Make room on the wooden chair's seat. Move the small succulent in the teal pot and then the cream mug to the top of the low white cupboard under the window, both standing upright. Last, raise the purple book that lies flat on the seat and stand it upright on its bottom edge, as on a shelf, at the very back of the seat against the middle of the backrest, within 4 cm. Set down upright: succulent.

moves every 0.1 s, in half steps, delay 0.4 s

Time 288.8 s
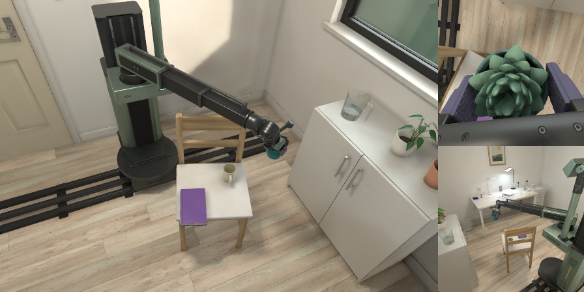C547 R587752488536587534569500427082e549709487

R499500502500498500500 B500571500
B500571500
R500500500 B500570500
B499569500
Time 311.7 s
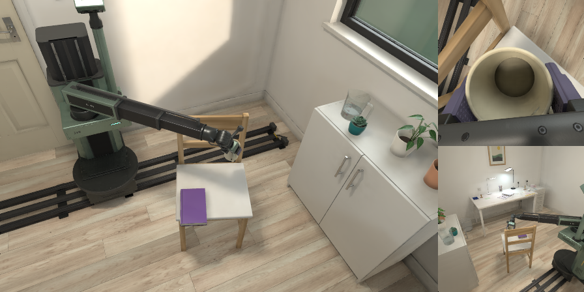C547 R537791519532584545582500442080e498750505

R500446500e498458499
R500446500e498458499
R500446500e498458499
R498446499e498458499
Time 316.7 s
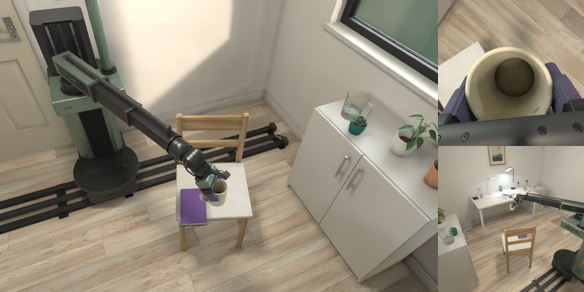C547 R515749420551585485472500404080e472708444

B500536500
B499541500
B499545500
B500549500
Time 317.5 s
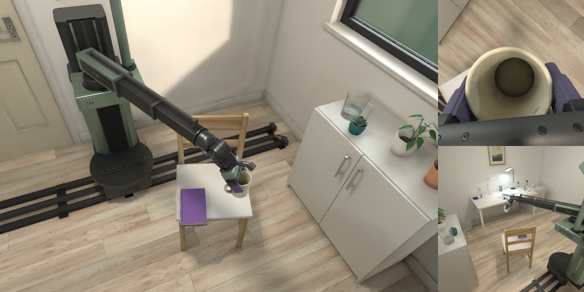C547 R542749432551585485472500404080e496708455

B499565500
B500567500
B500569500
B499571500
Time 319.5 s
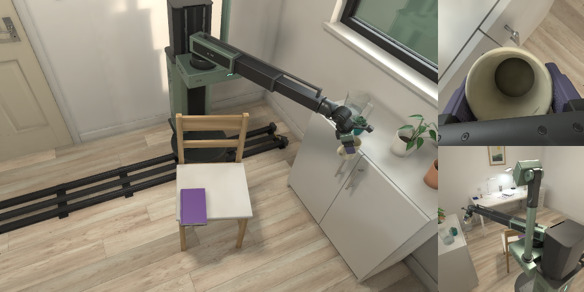C547 R674749490551585485472500404080e630708514

B499538499
B500533500
B500528500
B500523500
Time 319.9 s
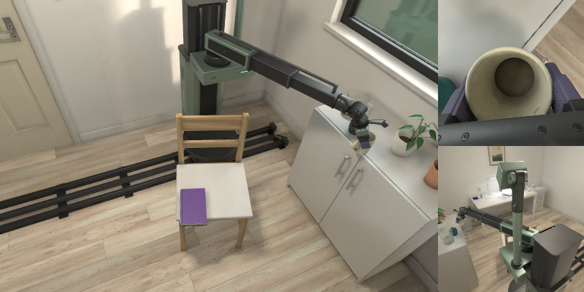C547 R697749500551585485472500404080e652708523

B500518500
B499513500
B500508500
hold
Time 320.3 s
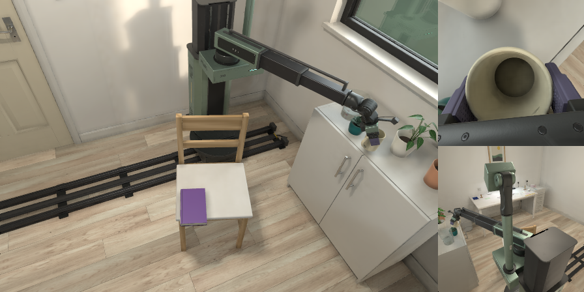C547 R710749506551585485472500404080e665708529

hold
hold
hold
hold
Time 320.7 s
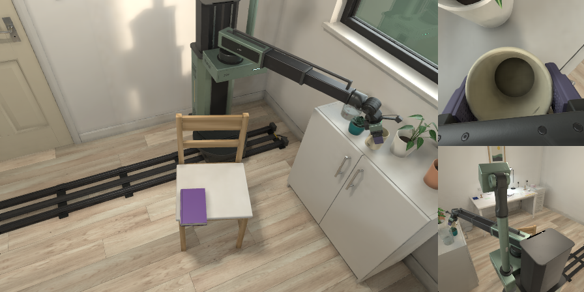C547 R714749508551585485472500404080e671708532

hold
hold
R500498500
hold
R500500500
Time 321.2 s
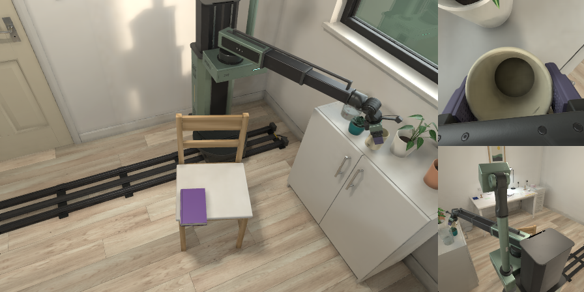C547 R714749508551585485472500404080e671708532

R497502501
R497504501
R500506500
R500508500
R500508500
R500508500
R500508500
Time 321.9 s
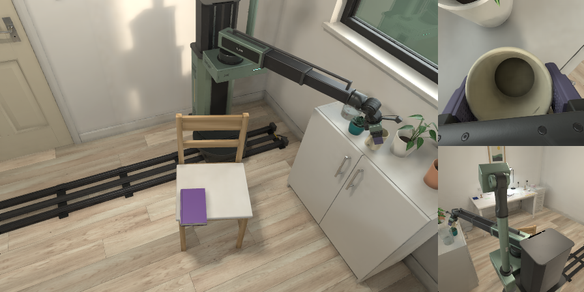C547 R714749508551585485472500404080e671708532

R499508502
R499508502e497510501
R498510499e498512499
R498510499e501512498
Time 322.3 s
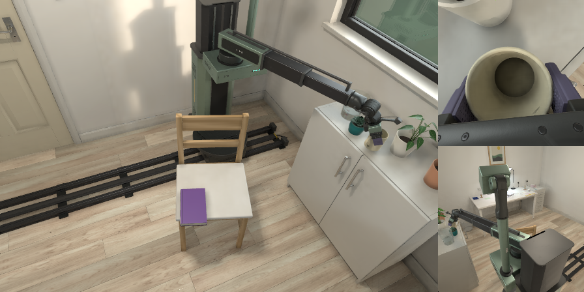C547 R714751508551585485472500404080e671710532

R500508500e500510500
R500508500e502508501
R500508500e500508500
R500506500e500508500
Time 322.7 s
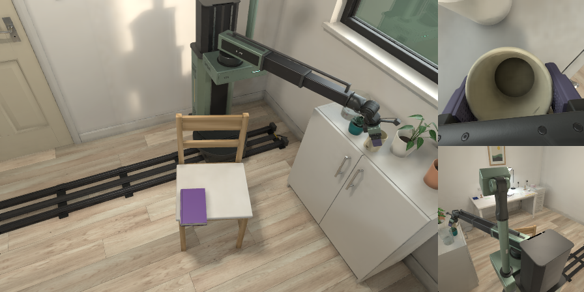C547 R714753508551585485472500404080e671712532

R500498500
hold
hold
hold
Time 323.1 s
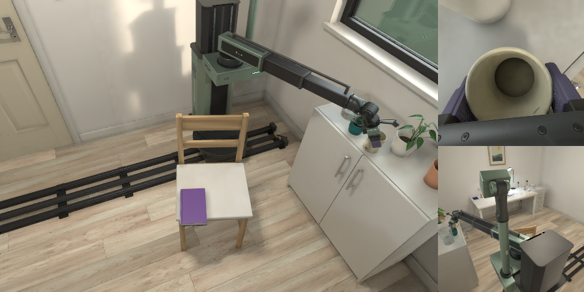C547 R714755508551585485472500404080e671714532

hold
R500500500500500500514
hold
hold
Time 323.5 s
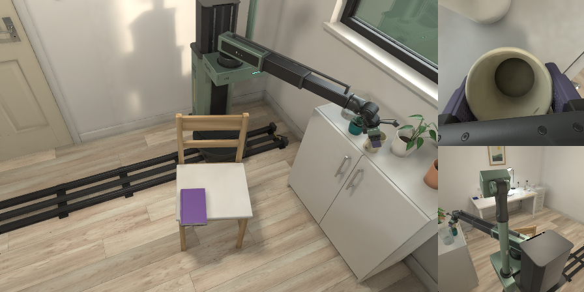C547 R714755508551585485472500404080e671714532

hold
hold
hold
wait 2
R500498500
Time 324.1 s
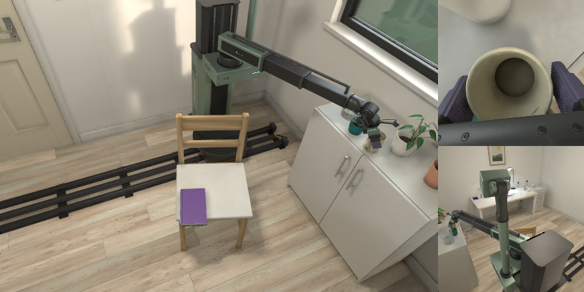C547 R714755508551585485472500404094e671714531

R500486500e497486501
R500468500e497470501
R500452500e497458501
R500446500e495456503
R498446499e495456503
R497450501e497458501
R500460500e504458499
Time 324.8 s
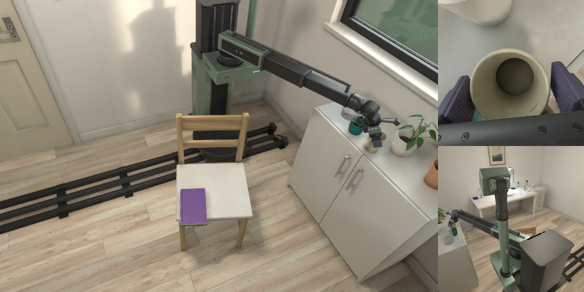C547 R714752508551585485472500404094e671710532

R502478501e504476499
hold
hold
hold
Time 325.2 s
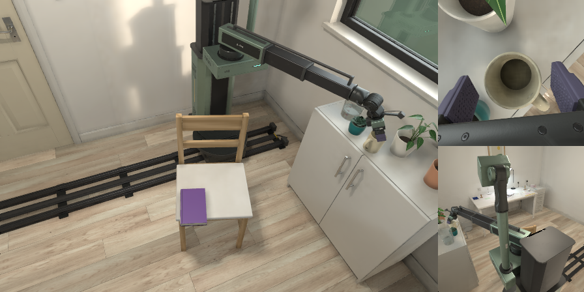C547 R714741508552584485472500404094e670700532

hold
R480494502509506490481
R461486505519510479500
R454480507524510476500
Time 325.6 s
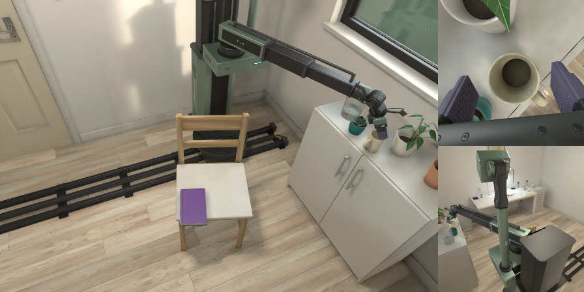C547 R714739508551585485472500404094e671697532

R458480508526510479500
R459480510526510479500
R460478513526510479500
R464478514527510479500
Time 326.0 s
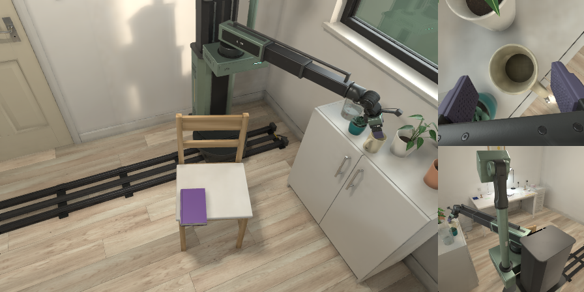C547 R709737508559580490468512406094e664697531

R464476514529508482500
R466474517529508482500
R467472517529508482500
R469472520529506482500
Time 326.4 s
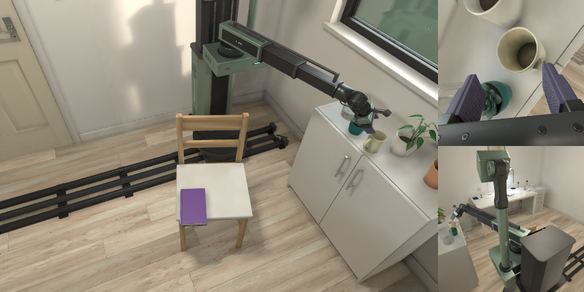C547 R701733511569572499464533413075e650697529

R469472520529504482500
R471470520531504482500
R471468520530504484500
R471466520530502484500
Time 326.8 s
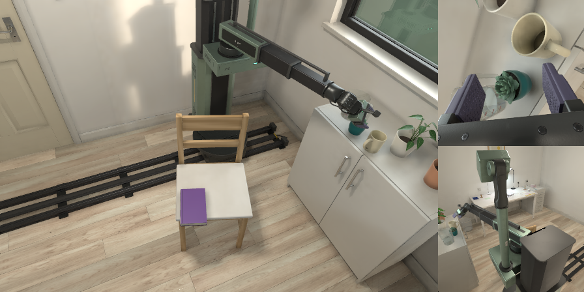C547 R693726515580560510465558427075e639697529

R471464520532502485500
R471464520532504485500
R469462520530504484500
R469462520530502484500
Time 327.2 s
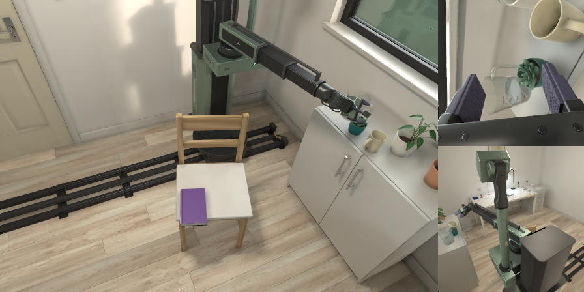C547 R686720519587546519472578444075e629697530

R467460517532502485500
R466460515530504484500
R464460514530506484500
R465460512530508484500
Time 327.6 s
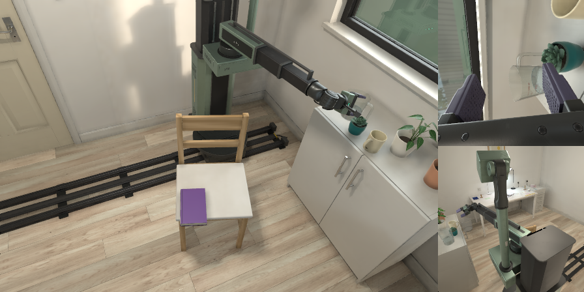C547 R679712524592529526481592465075e621697531

R466462508528508486500
R477476506518504491500
hold
hold
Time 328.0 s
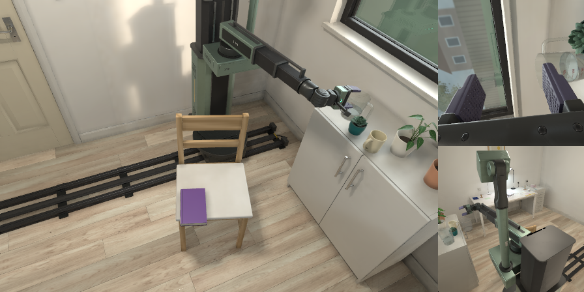C547 R671703527596512527491599488075e612697534

hold
hold
B500497500
B500493500
B500487500
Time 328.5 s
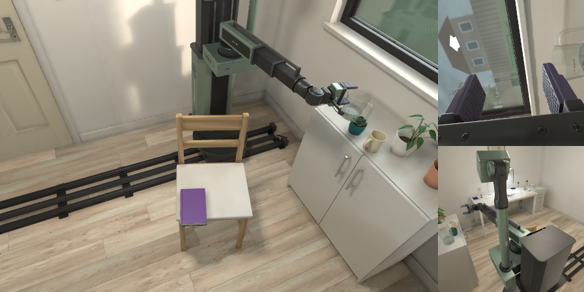C547 R667699528597504525496600499075e607697537

B500482500
B500477500
B500472500
B500467500
B501462500
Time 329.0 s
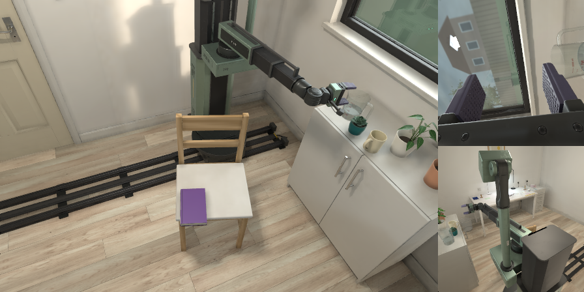C547 R665699527597504525496600499075e604697535

B501458500
B500454500
B500450500
B501446500
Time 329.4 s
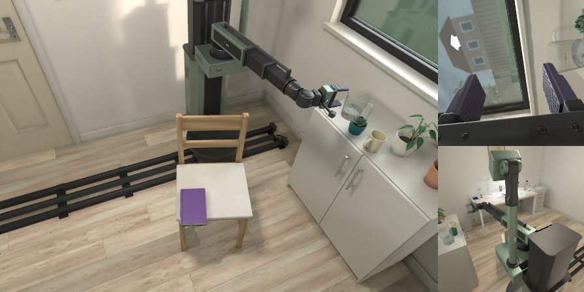C547 R653699522597504525496600499075e593697531

B501443500
B500440500
B500437500
B501434499
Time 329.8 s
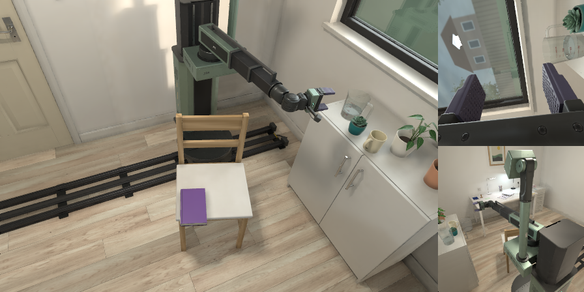C547 R638699515597504525496600499075e574697522

B501432499
B501430500
B501429500
B500428500
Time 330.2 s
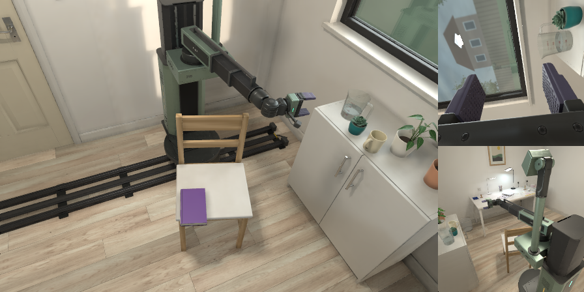C547 R611699503597504525496600499075e550697512

B501428500
B501427500
B501427500
B501428500
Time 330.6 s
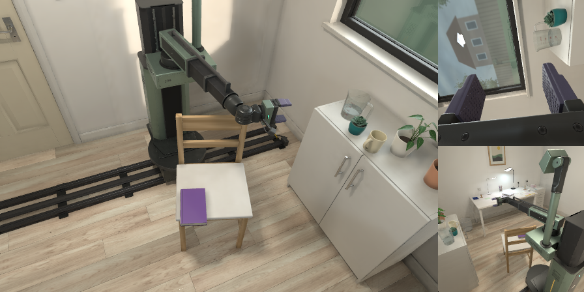C547 R582699490597504525496600499075e522697499

B500429500
B501430500
B501431500
B501433500
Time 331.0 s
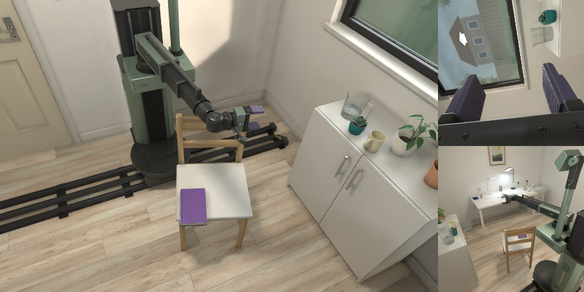C547 R552699477597504525496600499075e492697486

B501435500
B500438500
B501441500
B501444500
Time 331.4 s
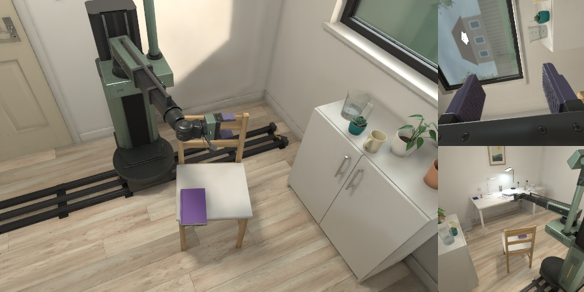C547 R524699464597504525496600499075e463697473

B500448499
B501452499
B501456500
B500460500
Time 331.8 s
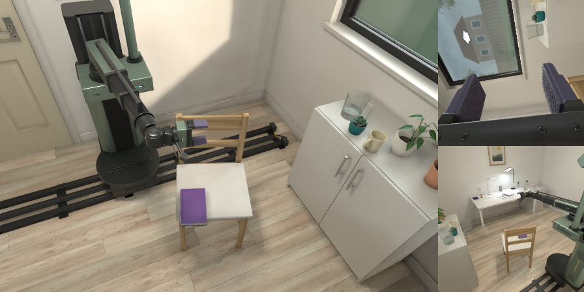C547 R498699453597504525496600499075e438697462

B500465500
B501470500
B501474500
B500479500
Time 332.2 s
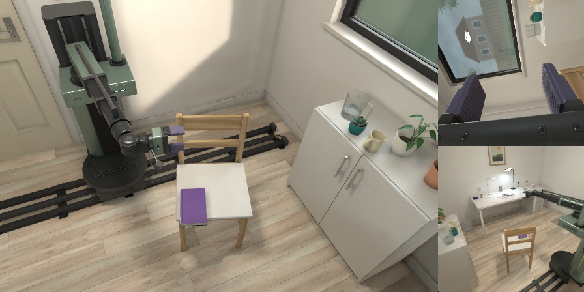C547 R480699445597504525496600499075e418697453

B500484500
B500490500
B500495500
hold
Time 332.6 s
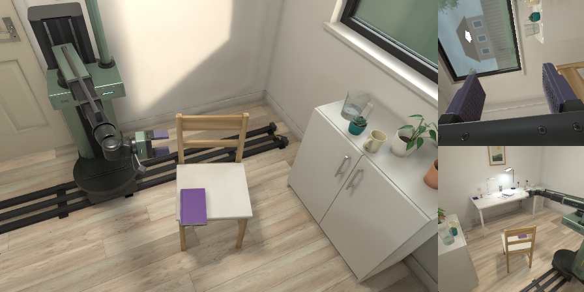C547 R466699438597504525496600499075e405697447

hold
hold
hold
hold
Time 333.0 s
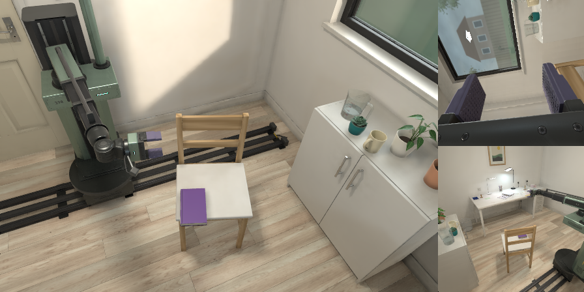C547 R461699436597504525496600499075e401697445

R500504500
R500510500e500510500
R500516500e500518500
R500524500e500524500
R500530500e500530500
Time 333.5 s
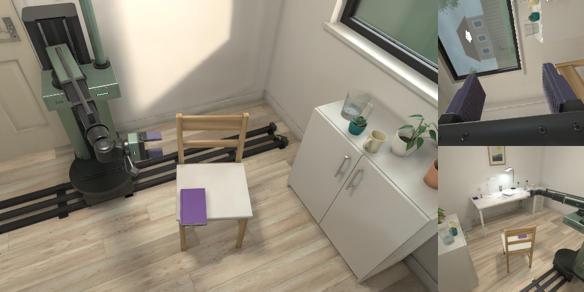C547 R461699436597504525496600499075e401697445

R500536500e500536500
R500542500e500540500
R500548500e500544500
R500552500e500544500
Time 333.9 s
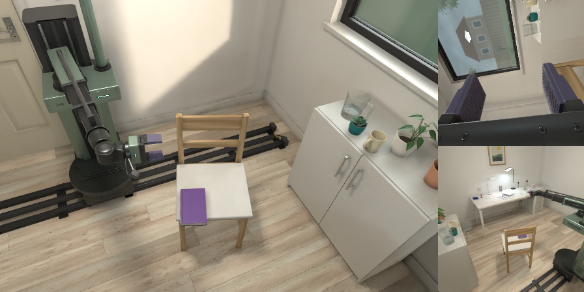C547 R461704436597504525496600499075e401701445

R500554500e500544500
R500552500e500542500
R500550500e500542500
R500550500e500542500
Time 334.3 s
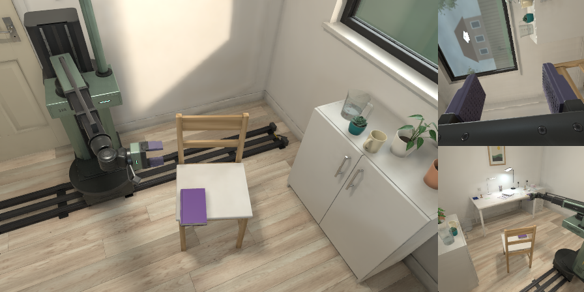C547 R461713436597505525496600499075e401710445

R500548500e500542500
R500546500e500542500
R500550500e500542500
R500552500e500542500
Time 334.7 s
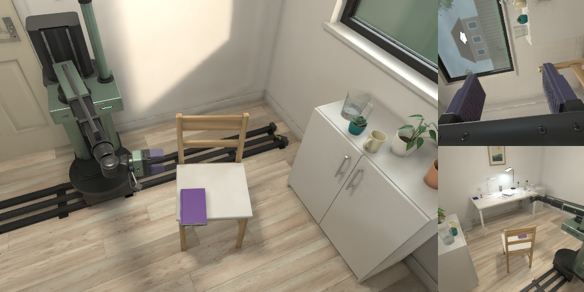C547 R461724436597506525494600498075e401720445

R500550500e500542500
R500546500e500542500
R500548500e500542500
R500550500e500544500
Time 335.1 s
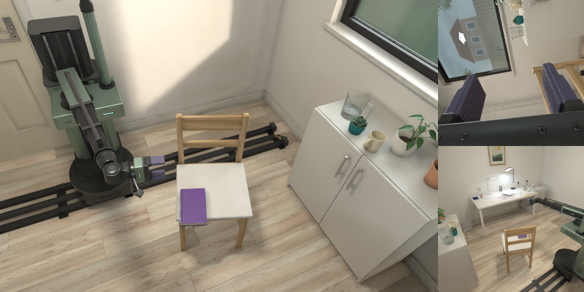C547 R461732436597506525494600498075e401730445

R500550500e500542500
R500550500e500542500
R500548500e500544500
R500548500e500542500
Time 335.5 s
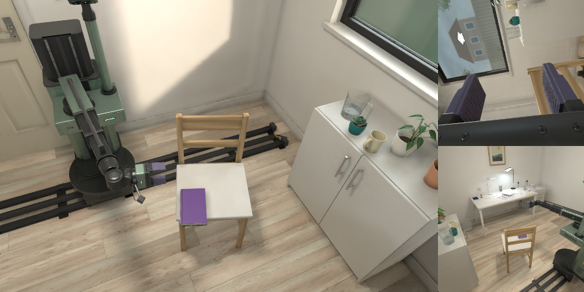C547 R461744436597506525495600498075e401740445

R500548500e500542500
R500550500e500544500
R500550500e500544500
R500548500e500542500
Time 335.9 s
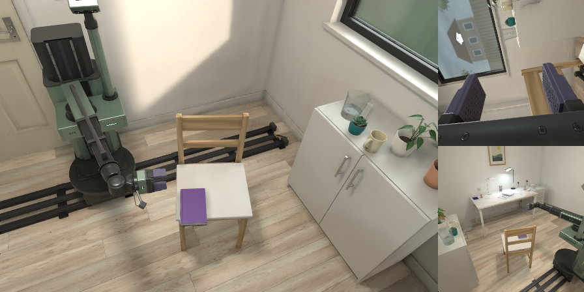C547 R461754436597506525495600498075e401750445

R500548500e500542500
R500550500e500542500
R500550500e500542500
R500550500e500542500
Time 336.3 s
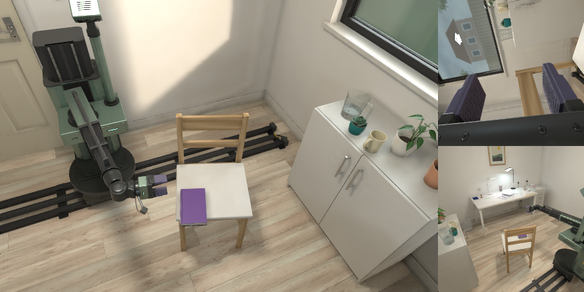C547 R461762436597506525494600498075e401760445

R500550500e500542500
R500548500e500542500
R500548500e500542500
R500548500e500542500
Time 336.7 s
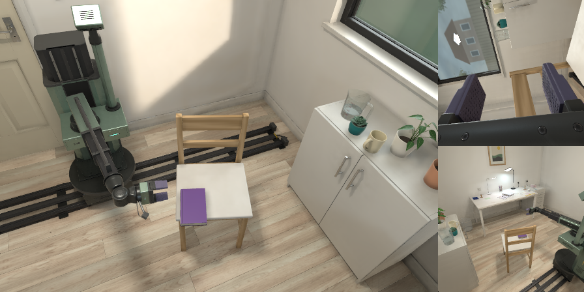C547 R461772436597506525494600498075e401770445

R500550500e500542500
R500550500e500542500
R500546500e500542500
R500542500e500542500
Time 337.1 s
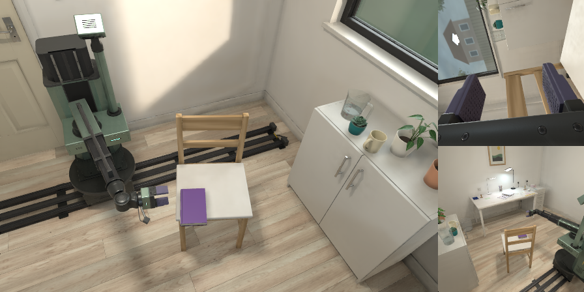C547 R461784436597506525495600498075e401780445

R500536500e500542500
R500528500e500532500
R500518500e500520500
R500510500e500512500
